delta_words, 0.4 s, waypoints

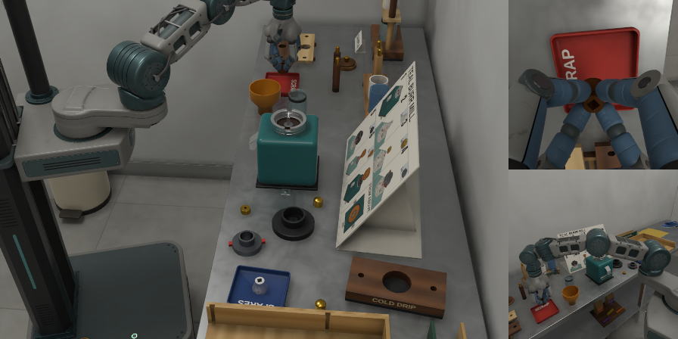R 58 971 1687, 0 100 0, -56 0 83, 14, tips 0 -16 156, 17 0 157, 0 17 156, -17 0 156. Base. Camera 1057, -2 64 77, 100 3 0

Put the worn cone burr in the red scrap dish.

R down 44 close 14t500517491i473500483m500473483r525500484 B500500500
